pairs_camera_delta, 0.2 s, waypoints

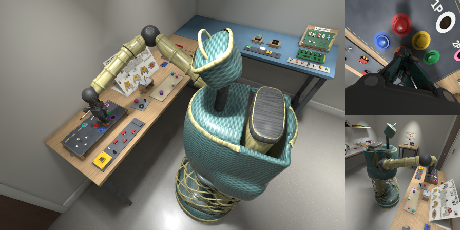R -442 34 1143, 5 62 78, 5 -79 62, 0. Base. Camera 980, -5 -61 -79

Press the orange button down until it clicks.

position x=+0 y=+1 z=+0 grip=+1
